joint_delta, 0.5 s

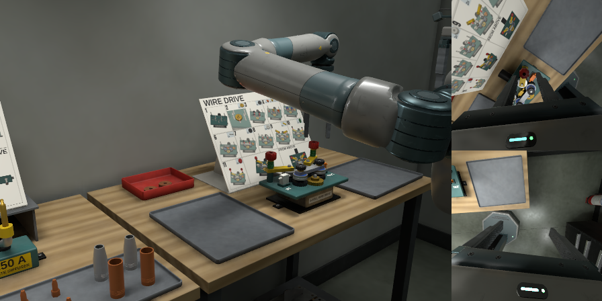R joints 124 63 -88 118 -60 110 -119, 434 -350 320, 0 0 -100, 0 -100 0, 128. L joints 101 23 -87 100 -79 95 -136, 574 51 175, 0 0 -100, -56 -83 0, 52. Torso joints 629. Base. Camera -433 881 499, 85 -44 -29, -46 -89 1

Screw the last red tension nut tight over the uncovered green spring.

R500499500499500500500500 L568491544588590524613509 B500500500
